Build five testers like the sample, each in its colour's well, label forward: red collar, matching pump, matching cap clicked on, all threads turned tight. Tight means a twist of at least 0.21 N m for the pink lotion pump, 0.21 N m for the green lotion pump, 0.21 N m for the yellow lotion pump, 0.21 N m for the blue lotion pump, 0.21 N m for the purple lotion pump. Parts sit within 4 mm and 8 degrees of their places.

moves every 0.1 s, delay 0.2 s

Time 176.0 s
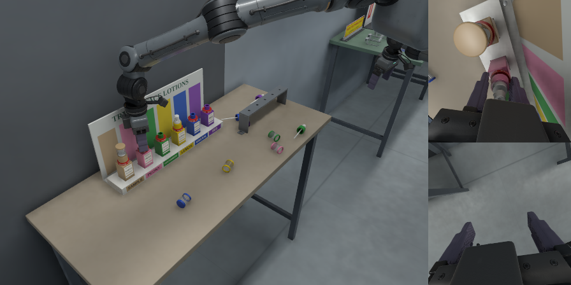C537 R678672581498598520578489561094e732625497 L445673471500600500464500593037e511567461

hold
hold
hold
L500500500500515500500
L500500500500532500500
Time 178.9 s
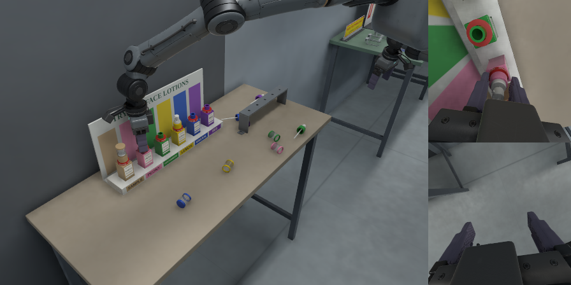C537 R678672581498598520578489561094e732625497 L445673471500600500546500411037e510562462

L500500500500445500500
L500500500500444500500
L500500500500444500500
L500500500500444500500e500501500
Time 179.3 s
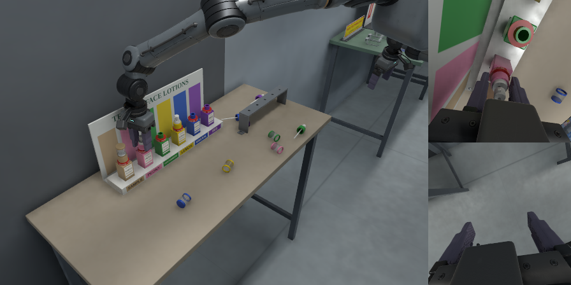C537 R678672581498598520578489561094e732625497 L445673471500600500596500473037e510564461

L500500500500444500500
L500500501500444500500
L501500500500444500500
L500500500500444500500
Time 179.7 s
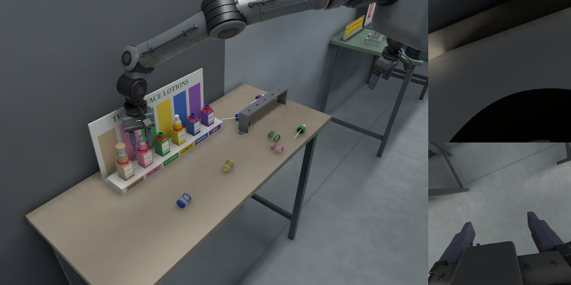C537 R678672581498598520578489561094e732625497 L445673471500600500584500555037e510565461

L500500499500444500500
L500500500500444500500
L500500500500445500500
L500501501500449500479
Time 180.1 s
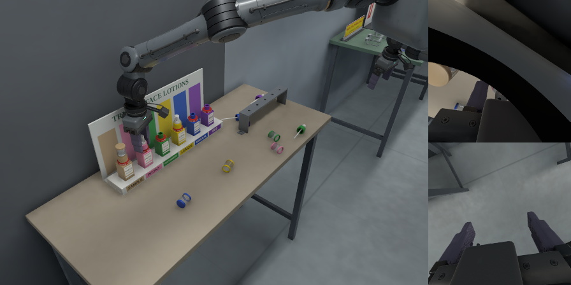C537 R678672581498598520578489561094e732625497 L445673471500600500513500599037e511567461

L500500500500468500500e500501501
L500500500500488500500
hold
hold
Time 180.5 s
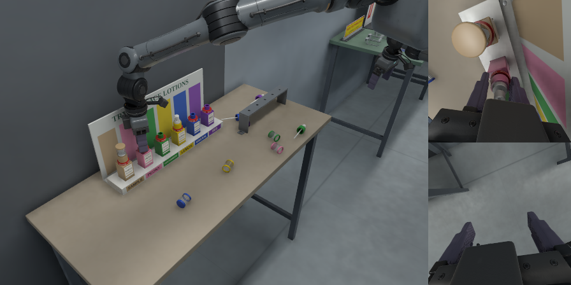C537 R678672581498598520578489561094e732624497 L445673471500600500464500593030e511568462

hold
L500500500500503500500
L500500500500516500500
L500500500500531500500
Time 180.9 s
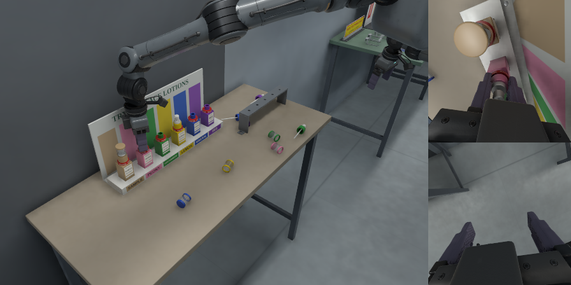C537 R678672581498598520578489561094e732625497 L445673471500600500466500594029e511568462

L500500500500544500500
L501500499500553500500
L501500499500556499500
L501501499499557499500
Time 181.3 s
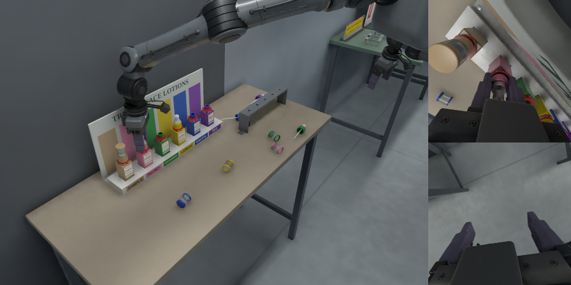C537 R678672581498598520578489561094e732625497 L445673471499600500527500596029e511567461

L500501500499557500500
L501501500500557500500
L501501499500557500500
L501501499500557500500
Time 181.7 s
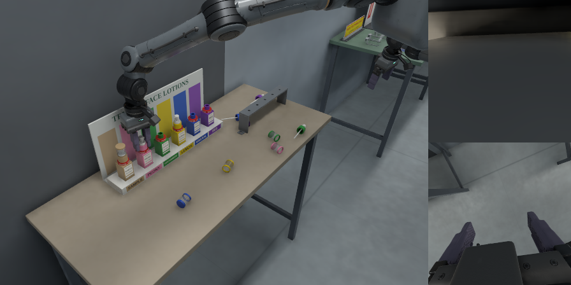C537 R678672581498598520578489561094e732625497 L445673471500600500591500542029e510565461

L501501499499557500500e498494501
L501501499499557500500
L500501499499557500500
L500500498499555500500
